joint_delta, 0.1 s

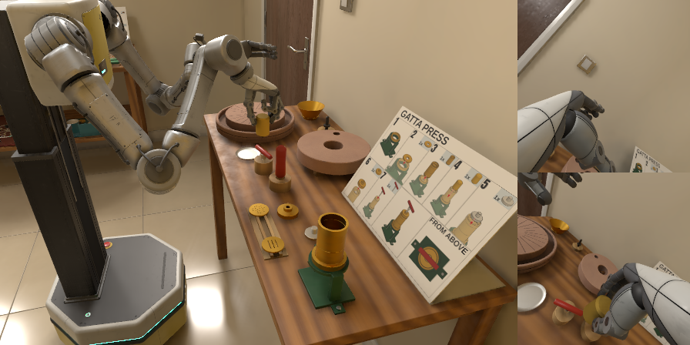R joints 31 32 -18 130 33 -105 33, 586 -218 205, 1 0 -100, 97 23 0, 35, tips 14 24 134, 26 75 135, 7 77 135, -11 44 65. L joints 23 13 -41 123 -29 -52 117, 609 -22 328, 56 -82 -14, -82 -51 -28, 104, tips 9 10 133, 25 -112 135, 6 -113 135, -11 -113 131. Torso joints 763. Base. Camera 420 -1225 646, 13 84 -52, 99 -15 0

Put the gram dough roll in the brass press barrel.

R487590535490571546513485t499505499i499498500m500498499r500500500 L499500500499499501501500 T501 B500500500
